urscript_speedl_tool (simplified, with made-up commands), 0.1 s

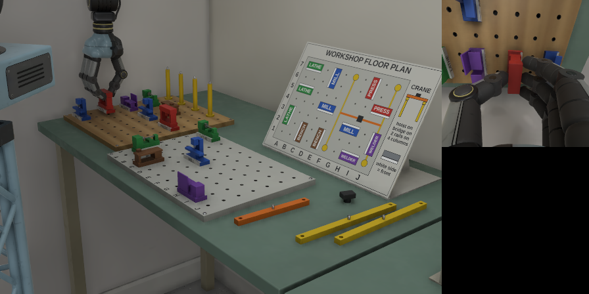R -357 468 1756, -4 100 -3, -80 -5 -59, 18, tips 0 -23 175, 30 19 178, 0 18 178, -30 18 178. Camera 539, 0 35 94, 100 0 0

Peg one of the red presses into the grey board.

speedl(in_tool([0.004, 0.006, -0.141, 0.00, -0.01, 0.04]), a=5)
rq_move(250)
set_thumb([0.000, 0.000, 0.000])
set_index([0.000, 0.000, 0.000])
set_middle([0.000, 0.000, 0.000])
set_ring([0.000, 0.000, 0.000])
